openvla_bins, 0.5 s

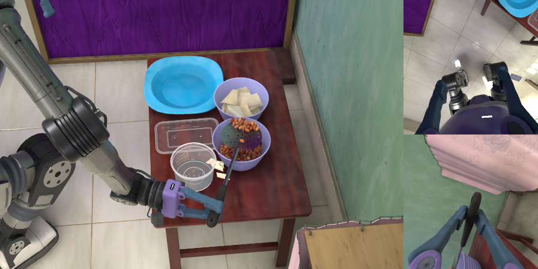R 32 171 1343, 96 24 -12, -8 69 72, 13. L -429 -338 1529, 2 64 77, 76 49 -42, 100. Camera 1271, -2 -64 -77

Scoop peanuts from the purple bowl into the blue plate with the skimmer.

129 110 112 93 122 131 1 128 128 128 128 128 128 255
